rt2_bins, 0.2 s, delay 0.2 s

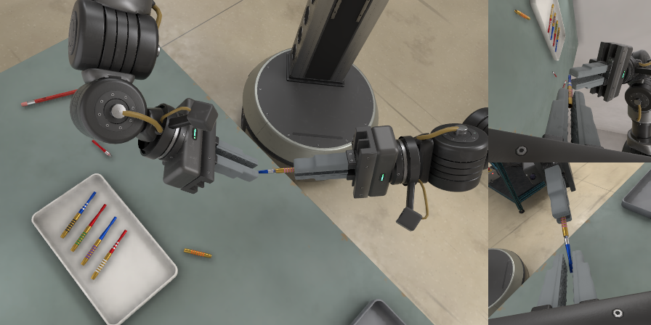R 649 -327 134, 3 84 -54, 99 4 11, 9. L 645 -249 141, 6 -97 -25, -19 -26 95, 6. Camera 875 -381 636, -42 9 -90, -4 99 11

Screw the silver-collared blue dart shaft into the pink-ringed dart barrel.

0 129 128 125 128 128 128 213 128 128 128 128 128 128 255
